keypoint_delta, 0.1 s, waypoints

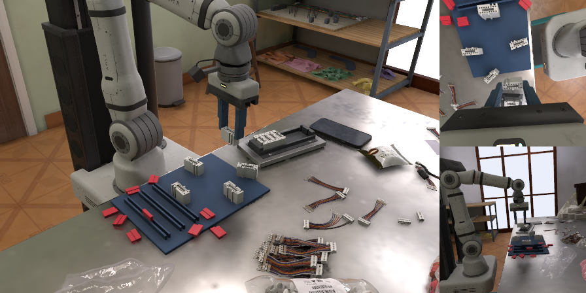R 30 427 767, 0 100 -1, -62 0 78, 43. Camera 1271, 1 52 85, 100 -1 0

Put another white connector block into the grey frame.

R595502554491500509509499497
